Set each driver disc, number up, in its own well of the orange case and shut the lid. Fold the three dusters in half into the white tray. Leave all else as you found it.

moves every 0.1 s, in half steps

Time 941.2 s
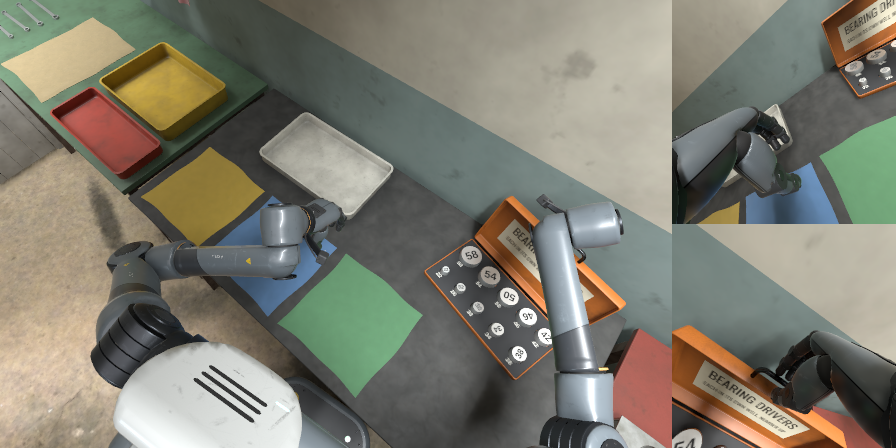C562 R629692341501600500584499555018t517529624i525562625m506565624r487540567e587663241 L493700350501600500440501420049t517486624i526421625m506421625r487460567e395688326

Rt500504500i499494500m500496500
Rt500504500i499494499m500496500
Rt500504500i499494499m500496500
Rt500504500i500495500m500495500
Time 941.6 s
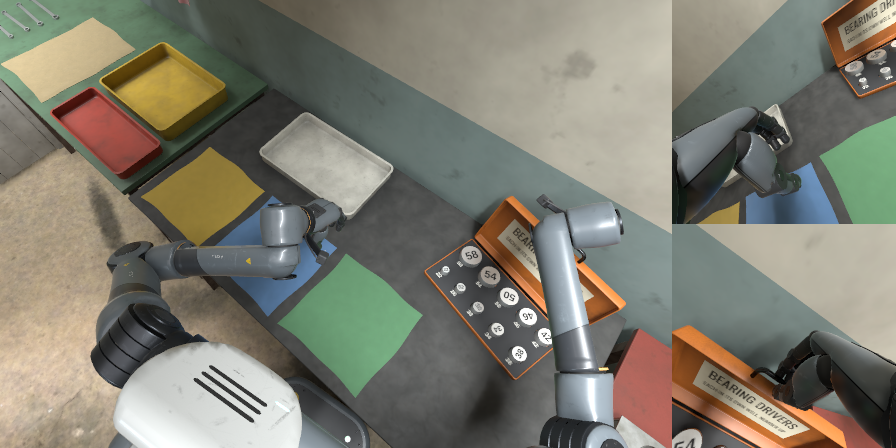C562 R629692341501600500584499555007t517534624i524555624m506560624r487540567e587663241 L493700350501600500440501420049t517486624i526421625m506421625r487460567e395688326

Rt500505500m500495500
Rt500499500i500501500m500495500
Rm500495500
Rt500504499i500497499m500500499
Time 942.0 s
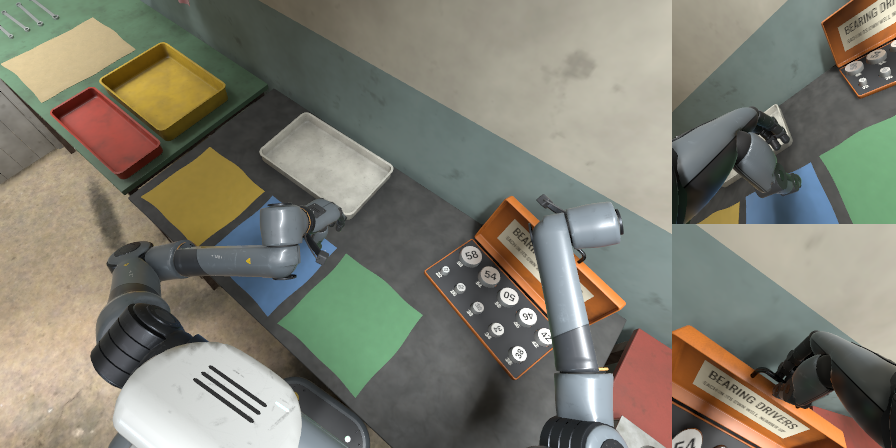C562 R629692341501600500584499555004t517534624i524554625m506554625r487540567e587663241 L493700350501600500440501420049t517486624i526421625m506421625r487460567e395688326

Rt500509498i499494499m500499499r500500499
Rt501513497i499492498m500498498r500500497
Rt501512496m500496498
Ri499492497r500500497
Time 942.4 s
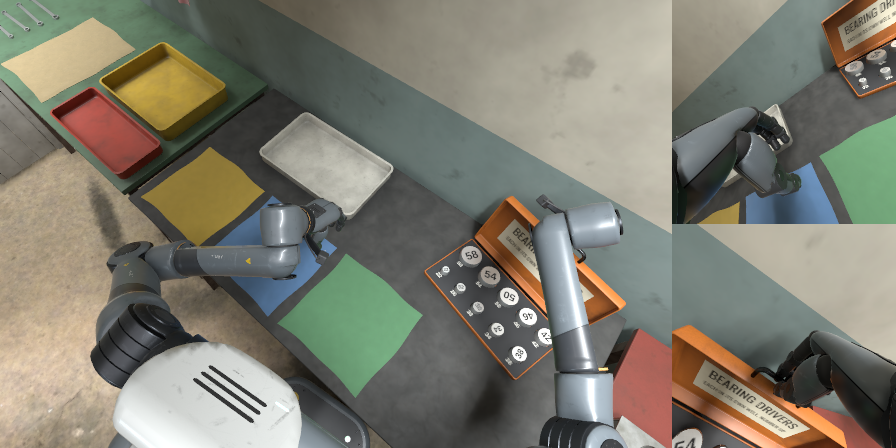C562 R629692341501600500584499555000t517536624i524552625m506554624r487540564e587663241 L493700350501600500440501420049t517486624i526421625m506421625r487460567e395688326

Rr500500497
Rr500500497
Rr500500497
hold
Rm500497499r500500497
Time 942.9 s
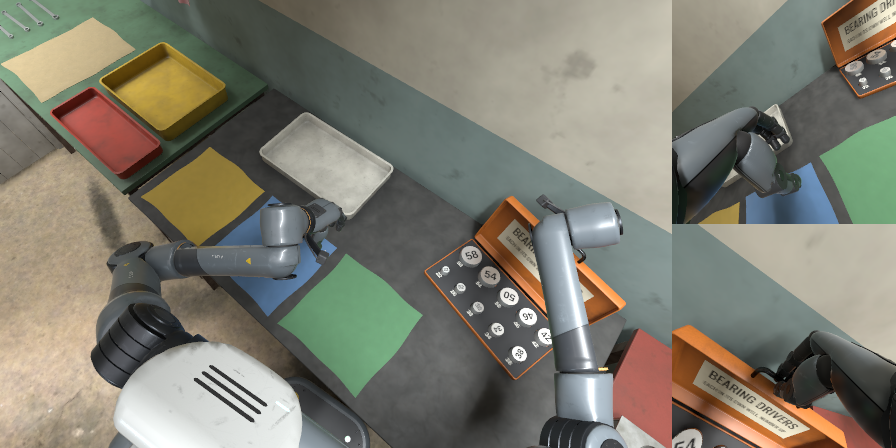C562 R629692341501600500584499555000t517536623i524552625m506554624r487540560e587663241 L493700350501600500440501420049t517486624i526421625m506421625r487460567e395688326

R500496500
hold
Rr500501498
hold
hold
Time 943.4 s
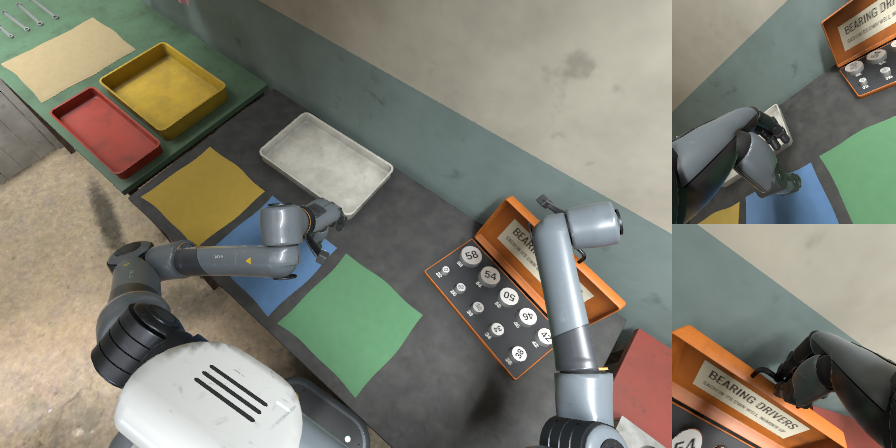C562 R629692341501600500584499555000t517536623i524552625m506553624r487541557e587663241 L494700350500600500440501420049t517486624i526421625m506421625r487460567e395688326

R496494495t502512497m500498499r500502499
R490492490e505496486
R477490484504500498500e510496473
R469488478506500495500e509506464
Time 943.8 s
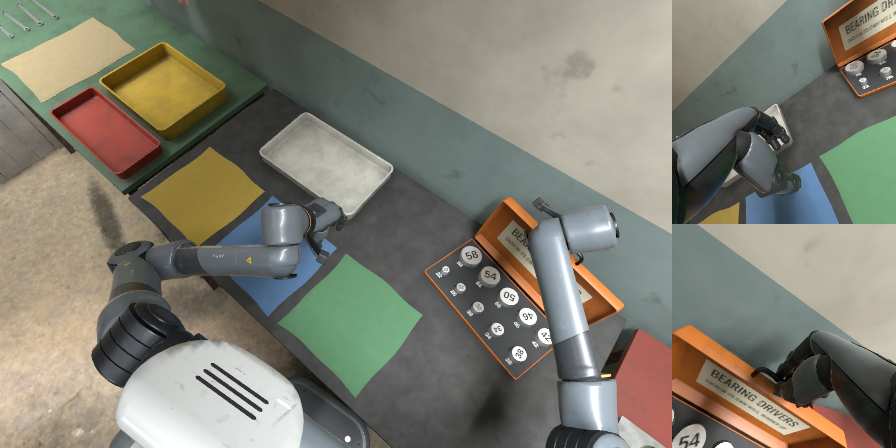C562 R626691339502600502584497555000t517536624i524552625m506554624r486543556e589663238 L494700350500600500440500420049t517486624i526421625m506421625r487460567e395688326

R461490472506498492500e506512460
R458492470506500492500e506510457
R456494468506500492500
R455496467506500492500
